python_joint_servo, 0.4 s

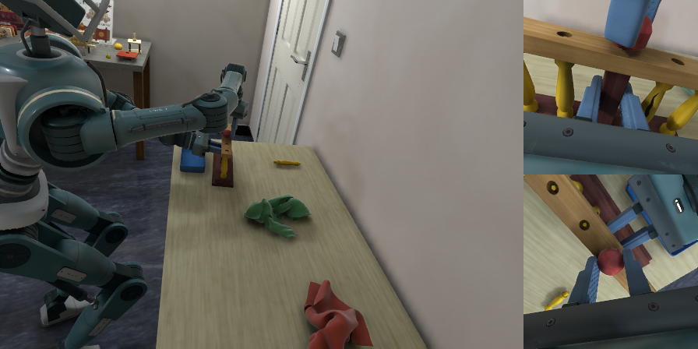R joints 96 8 -91 62 -84 93 -165, 547 -18 157, 0 0 -100, -64 77 0, 30. L joints 45 26 -74 104 -24 -46 -104, 551 -20 82, 88 -44 -17, -44 -90 0, 23. Torso joints 280. Base. Camera 9 -951 696, 52 66 -54, 84 -51 17
right.servo_j([1.682, 0.137, -1.592, 1.090, -1.466, 1.618, -2.878])
right.gripper.move(0.030)
left.servo_j([0.777, 0.462, -1.290, 1.822, -0.417, -0.808, -1.807])
left.gripper.move(0.023)
torso.move(0.280)
base.move(0.000, 0.000, 0.000)

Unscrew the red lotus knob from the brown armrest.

right.gripper.move(0.041)
left.gripper.move(0.001)
